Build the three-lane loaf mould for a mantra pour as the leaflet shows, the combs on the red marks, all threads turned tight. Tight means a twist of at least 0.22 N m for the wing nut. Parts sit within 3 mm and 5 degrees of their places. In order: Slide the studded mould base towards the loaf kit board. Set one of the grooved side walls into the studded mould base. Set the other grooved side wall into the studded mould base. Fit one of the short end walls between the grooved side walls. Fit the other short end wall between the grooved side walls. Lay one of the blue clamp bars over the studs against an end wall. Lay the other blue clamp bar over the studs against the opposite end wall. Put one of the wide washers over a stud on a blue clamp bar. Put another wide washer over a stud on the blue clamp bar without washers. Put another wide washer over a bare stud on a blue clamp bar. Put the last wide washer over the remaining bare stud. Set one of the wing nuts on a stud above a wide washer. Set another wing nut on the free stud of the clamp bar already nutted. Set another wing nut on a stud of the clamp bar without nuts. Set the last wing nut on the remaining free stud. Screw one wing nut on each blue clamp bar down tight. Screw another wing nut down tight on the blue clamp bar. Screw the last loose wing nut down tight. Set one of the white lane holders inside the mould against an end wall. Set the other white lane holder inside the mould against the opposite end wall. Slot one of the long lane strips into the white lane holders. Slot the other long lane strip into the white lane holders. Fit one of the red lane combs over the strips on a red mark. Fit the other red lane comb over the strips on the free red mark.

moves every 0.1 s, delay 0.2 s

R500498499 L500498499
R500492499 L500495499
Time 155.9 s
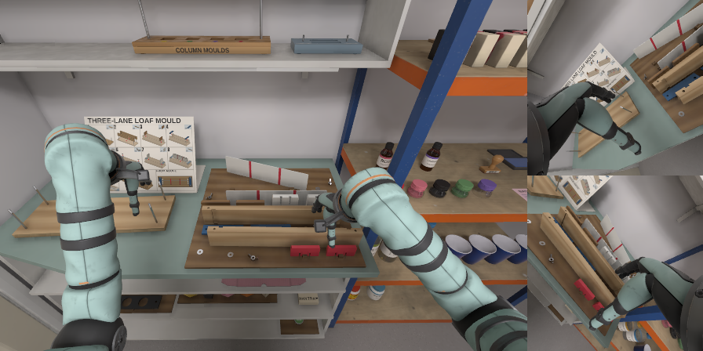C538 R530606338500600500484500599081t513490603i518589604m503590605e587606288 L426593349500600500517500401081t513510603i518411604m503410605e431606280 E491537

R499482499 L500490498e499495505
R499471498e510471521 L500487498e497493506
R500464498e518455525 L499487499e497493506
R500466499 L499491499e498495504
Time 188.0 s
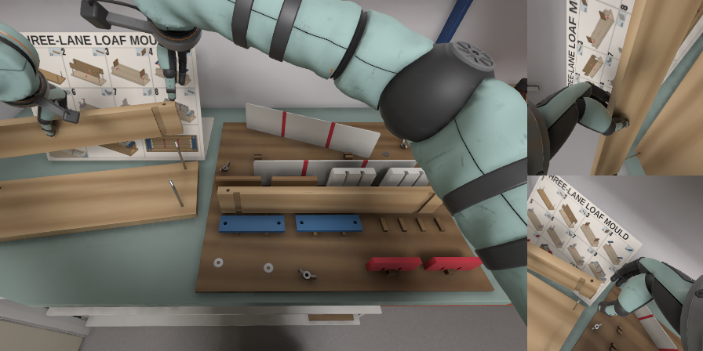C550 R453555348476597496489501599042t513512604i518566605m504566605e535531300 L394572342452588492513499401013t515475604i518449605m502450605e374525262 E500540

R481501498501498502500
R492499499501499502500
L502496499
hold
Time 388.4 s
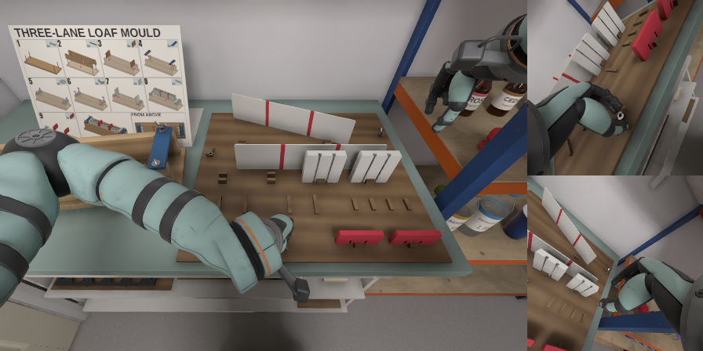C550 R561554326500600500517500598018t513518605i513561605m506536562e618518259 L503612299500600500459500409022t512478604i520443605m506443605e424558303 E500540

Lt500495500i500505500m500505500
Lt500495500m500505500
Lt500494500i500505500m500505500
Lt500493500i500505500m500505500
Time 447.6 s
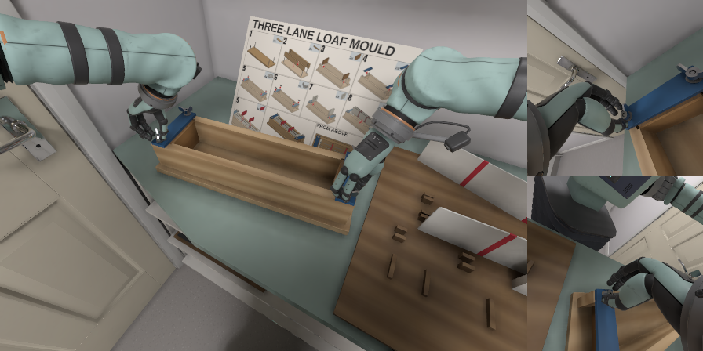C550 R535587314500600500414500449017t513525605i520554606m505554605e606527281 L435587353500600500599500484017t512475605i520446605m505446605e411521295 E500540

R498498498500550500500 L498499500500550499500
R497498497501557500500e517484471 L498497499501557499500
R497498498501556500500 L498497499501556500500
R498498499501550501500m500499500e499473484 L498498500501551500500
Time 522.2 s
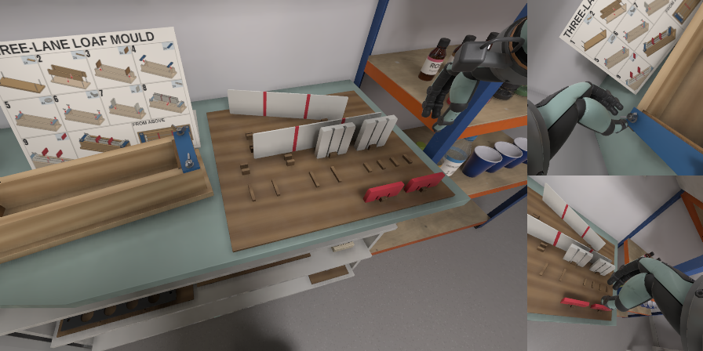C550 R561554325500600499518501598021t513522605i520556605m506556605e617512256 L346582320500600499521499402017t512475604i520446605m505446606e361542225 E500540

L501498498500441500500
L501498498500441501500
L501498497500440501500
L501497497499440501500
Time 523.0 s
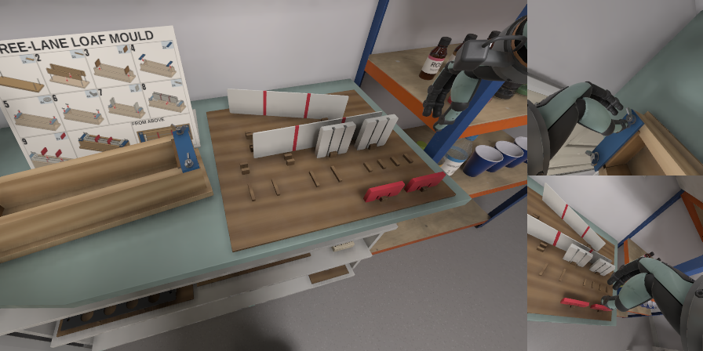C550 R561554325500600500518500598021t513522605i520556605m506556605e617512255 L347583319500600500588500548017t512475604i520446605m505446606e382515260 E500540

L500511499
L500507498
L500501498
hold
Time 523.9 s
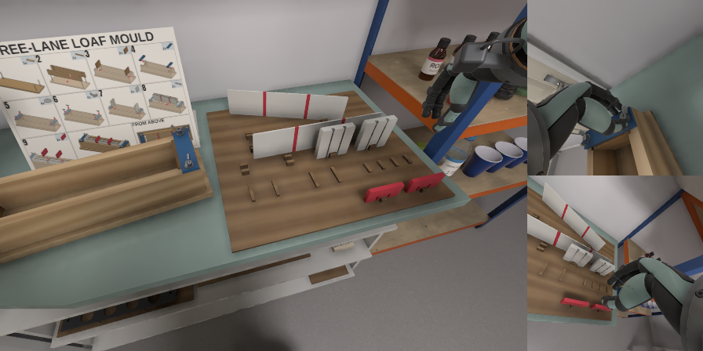C550 R561554325500600499518501598021t513522605i520556605m506556605e617512255 L347587319500600499590500543017t513475604i520446605m505446606e379516257 E500540

L499499499501558500500t499500500
L499499500500559500500t498500500i500501500
L499499500500559500500
L499498500501559499500t497500500
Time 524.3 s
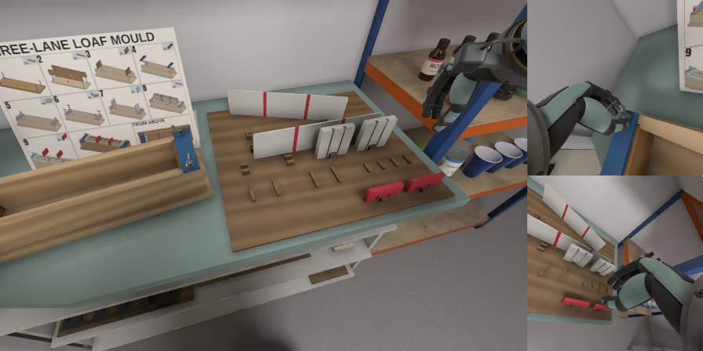C550 R561554325500600500518500598021t513522605i520556605m506556605e617512256 L347588320500600499590500457018t514476605i520445606m505446606e365528234 E500540

L499498499501557499500i500502500
L499499499501555500500t498499500
L499499500500554500500i500502499e498519511
L499498500500554499500i500502499
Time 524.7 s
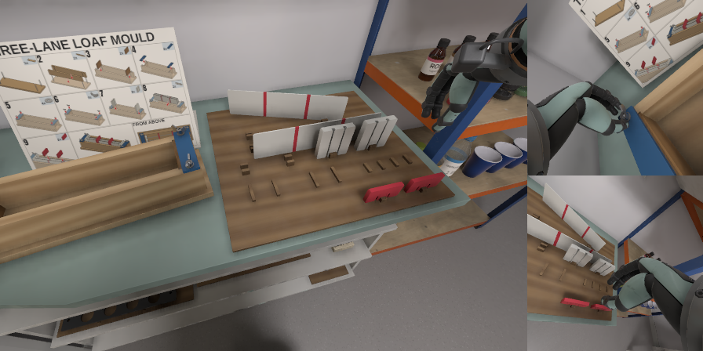C550 R561554325500600500518500598021t513522605i520556605m506556605e617512256 L347588320500600499534499406018t513476605i520445606m505446606e362538225 E500540

Re500501501 L500498500500554499500i500502499e501529538
L501497500501554499500
L502498501500550499500
L502498500500543500500t498499499
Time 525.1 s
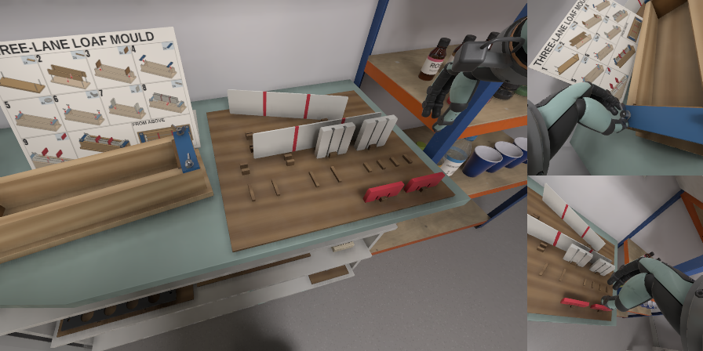C550 R561554325500600500518500598021t513522605i520556605m506556605e617512256 L346588320500600500445500416017t513476605i520446605m505446606e362552240 E500540

L502495499500530500500
L501493498499514500500i500499500
L500491497499490500500
L499490496499464500500
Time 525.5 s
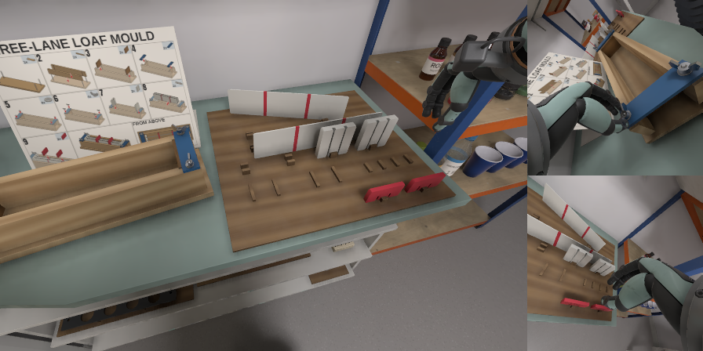C550 R561554325500600500518500598021t513522605i520556605m506556605e617512256 L347587321500600501410501456017t513476605i520447605m505446606e367554256 E500540

L499490495499449500500e484488440
L499491495500444500500t500499500e489487443
L499491496501443500500t501500501e495483452
L500493497501442500500e499479463
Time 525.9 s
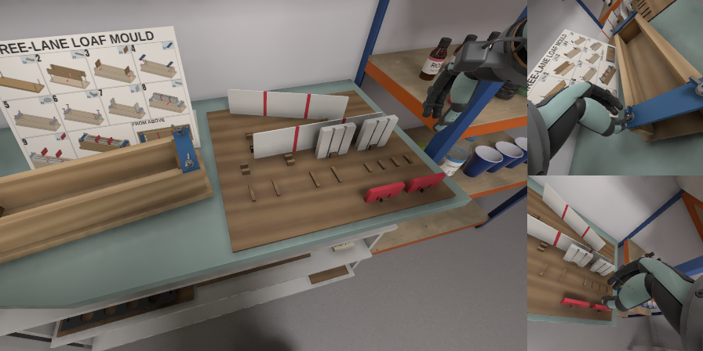C550 R561554325500600500518500598021t513522605i520556605m506556605e617512256 L346584321500600499446499416017t511475604i520446605m505446606e362550235 E500540

L502496498501442500500t501501500e501477479
L503498499500442500500e503477495
L502497498500441500500
L501498497501441501500
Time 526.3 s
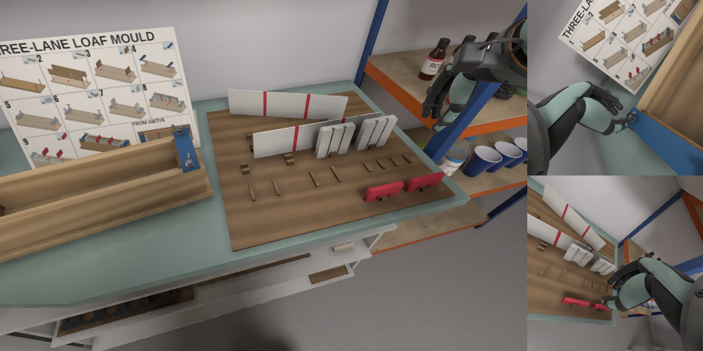C550 R561554325500600500518500598021t513522605i520556605m506556605e617512256 L346583320500600499530499405017t512475604i520446605m505446606e362540225 E500540

L501498498501441501500
L501498498500441501500
L501497498499440500500e536457559
L501496498499440500500
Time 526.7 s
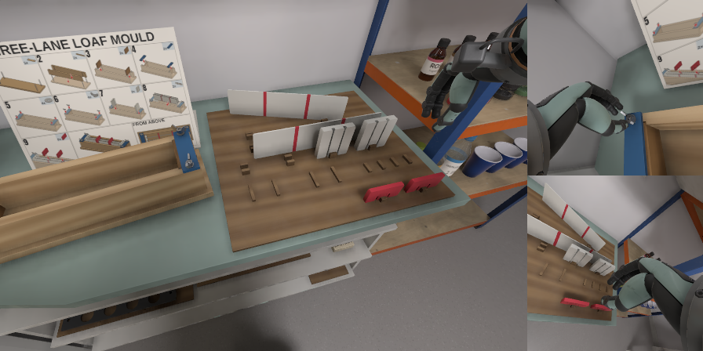C550 R561554325500600500518500598021t513522605i520556605m506556605e617512256 L347583320501600500593499463018t512476604i520446605m505446606e369522240 E500540

L502497499499444501500e539487557
L502498499500453501500
L501503499500466500500
L500509499500483500500
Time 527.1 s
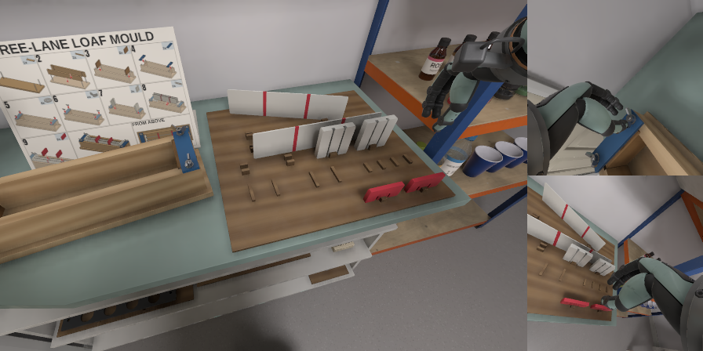C550 R561554325500600500518500598021t513522605i520556605m506556605e617512256 L347583319500600500589500546018t512476604i520446605m505446606e384515262 E500540

L500511498
L500506498
hold
hold
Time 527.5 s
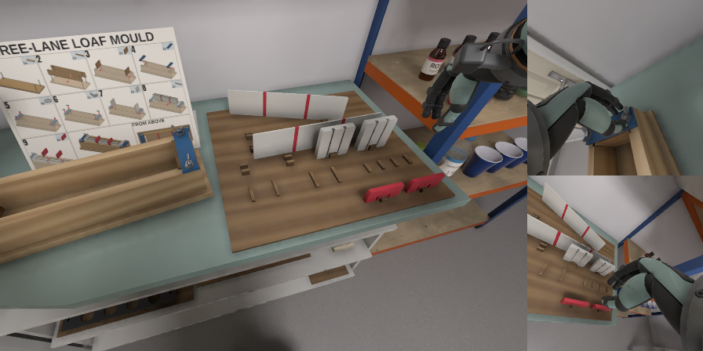C550 R561554325500600500518500598021t513522605i520556605m506556605e617512256 L348587319500600500576500565018t512476604i520446605m505446606e387517267 E500540

L500497499500524501500
L499497499501549500500e469494455
L499497498501558499500
L499498498501559500500
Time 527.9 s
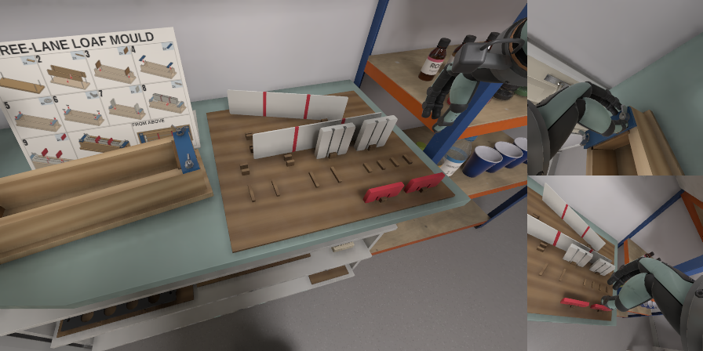C550 R561554325500600500518501598021t513522605i520556605m506556605e617512255 L347588319500600499585501553018t512476604i520446605m505446606e385516264 E500540

L499498500501559500500i500501500
L499498501501559500500t499499500
L499499500500559500500i500502500e482534459
L499499500500558500500
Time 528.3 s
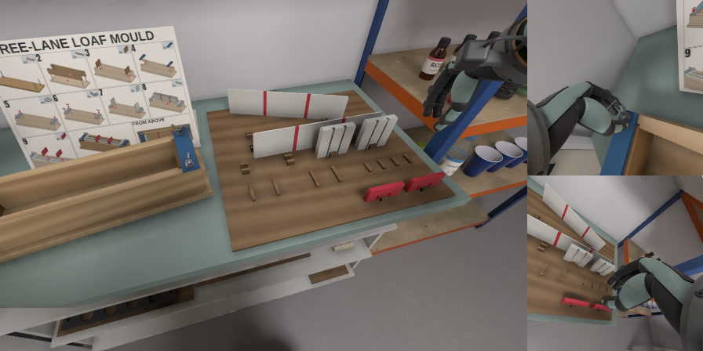C550 R561554325500600500518500598021t513522605i520556605m506556605e617512256 L347587320501600500590499457019t513476604i520445605m505446606e365528233 E500540

L499498500500557500500i500502500
L499499500501556500500t499498500
L499499500501550500500
L500499500500543500500
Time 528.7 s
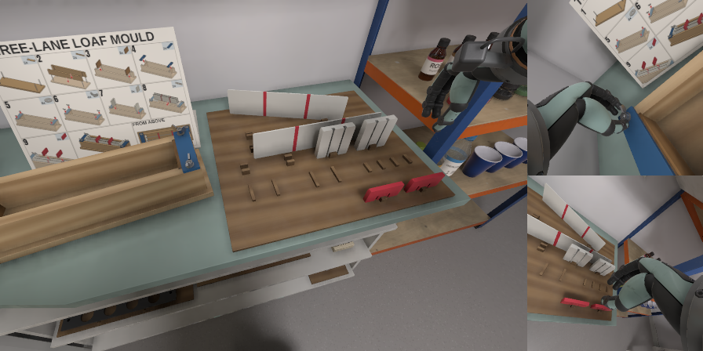C550 R561554325500600500518500598021t513522605i520556605m506556605e617513256 L346587320501600499524499403018t513476604i520445606m505446606e362538226 E500540

L500498499500540500500e499513525
L499496499500541499500e499534530
L501497500500544500500e503542545
L502499500499544500500
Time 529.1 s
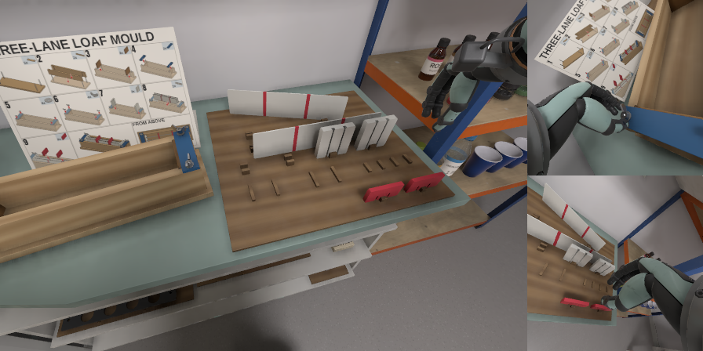C550 R561554325500600500518500598021t513522605i520556605m506556605e617513256 L346587321500600500459500409017t514475605i520446606m505446606e361546235 E500540

L502498499499541501500t497499500
L503496499499533501500
L502494498499517501500t497498500
L500492497499496501500t497497499i501501500
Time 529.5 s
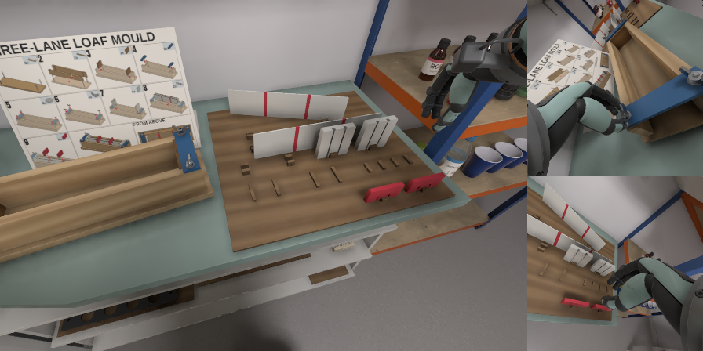C550 R561554325500600500518500598021t513522605i520556605m506556605e617512256 L347588322501600501413501450018t514476605i520446605m505446606e367554256 E500540

L498490495499471500500i501500500e488502464
L497489494499453500500t497496499e483496446
L498489494500447500500t499498499i500499500e486482442
Re499500502 L500491496500446501500t501501500e493473449
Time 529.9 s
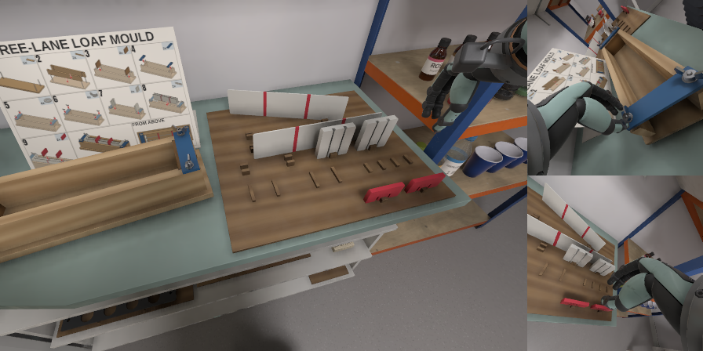C550 R561554325500600500518501598021t513522605i520556605m506556605e617512255 L347585321501600499426500433016t512475605i521447605m505446606e363553243 E500540

L501493498500446500500i499499500e498472463
L502496498501447500500e501476473
L502498498501447500500t501501500e502480486
L502498498500447500500
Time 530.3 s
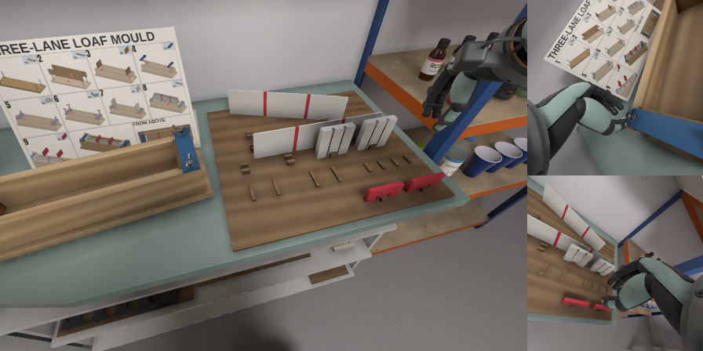C550 R561554325500600500518500598021t513522605i520556605m506556605e617513256 L346583321501600499498499400017t512475604i520446605m505446606e361542226 E500540

L502497498500446500500
L501498498501446500500
L501498498501446501500
L502498498500446501500
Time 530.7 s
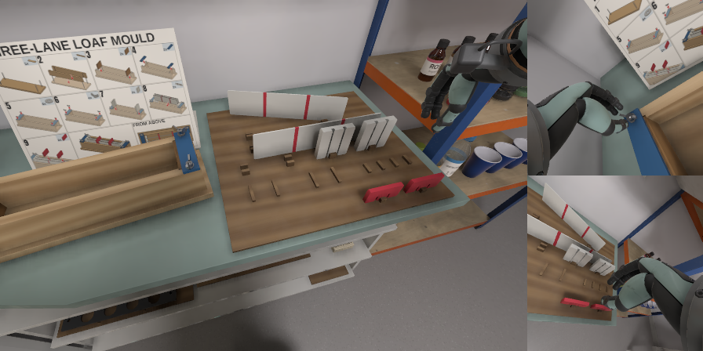C549 R561555325500600500518500598021t513522605i520556605m506556605e617513256 L347583320501600500571499430017t513475604i520446605m505446606e364531230 E500540

L502497498499446500500e530465552
L501497498499446500500
L501497499499446501500
L501497499500449501500e536496552
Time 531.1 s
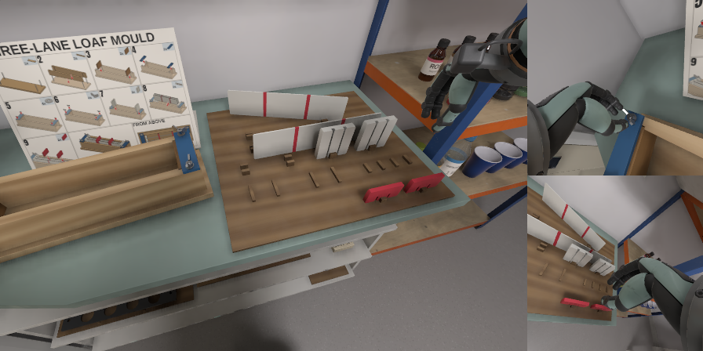C550 R561554325500600500518500598021t513522605i520556605m506556605e617513256 L347583320501600500600499503017t513476604i520446605m505446606e375517250 E500540

L502499499500457500500
L502503500500469500500
L501509500500485501500
L500511498
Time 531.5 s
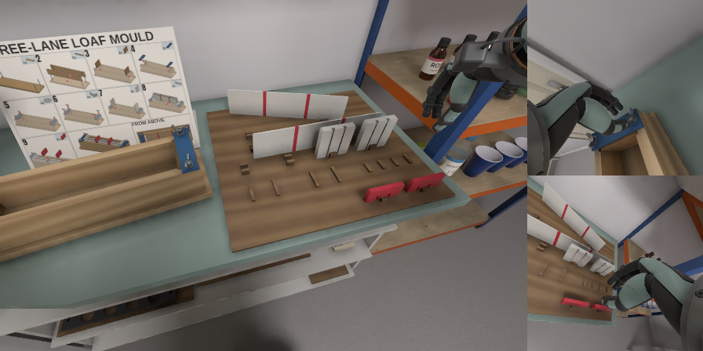C550 R561554325500600500518500598021t513522605i520556605m506556605e617512256 L347583319500600500578500563017t513476604i520446605m505446606e386516265 E500540

L500506498
hold
hold
L500498499500513499500
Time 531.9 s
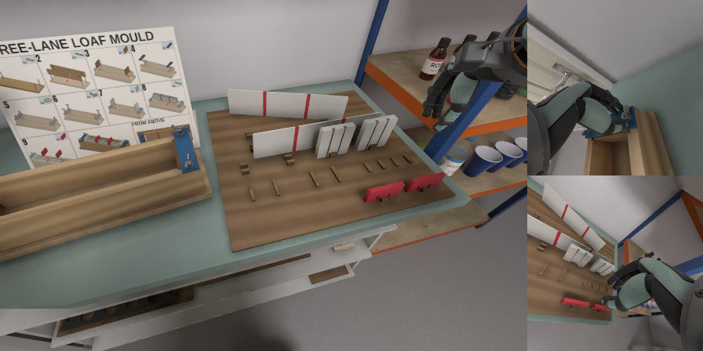C550 R561554325500600500518500598021t513522605i520556605m506556605e617512256 L348587320499600500569501573017t513476604i520446605m505446606e389519270 E500540

L499499500500527499500t500498500i500503500m500503500e484493478
L498499500501535499500t500496500i500505500m500506500
L498499498501539499500t500496500i500506500
L499498498500541500500t500501500i500500499m500506500
